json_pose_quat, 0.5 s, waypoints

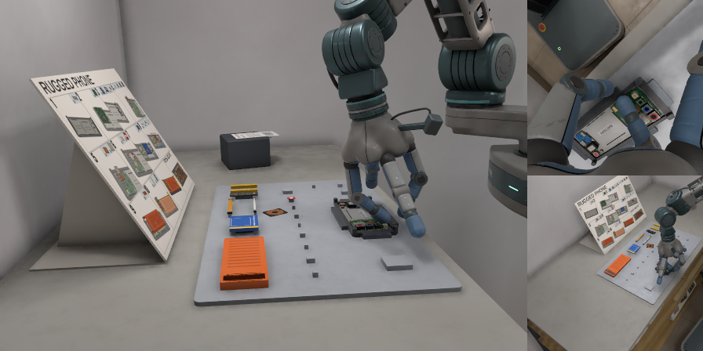R 389 170 32, -24 -3 -97, 96 11 -24, 12, tips 0 -15 157, 124 0 138, 0 15 157, -124 0 138. Camera 524 933 286, 9 -97 -24, -100 -8 -4
{"arm": {"position": [0.389, 0.170, 0.032], "rotation": [0.082, -0.659, -0.742, 0.092], "gripper": 0.012, "thumb": [0.000, -0.015, 0.157], "index": [0.124, 0.000, 0.138], "middle": [0.000, 0.015, 0.157], "ring": [-0.124, 0.000, 0.138]}}

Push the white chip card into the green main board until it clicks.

{"arm": {"position": [0.391, 0.170, 0.036], "rotation": [0.078, -0.660, -0.742, 0.088], "thumb": [0.000, -0.016, 0.158], "middle": [0.000, 0.016, 0.158], "ring": [-0.124, 0.000, 0.139]}}
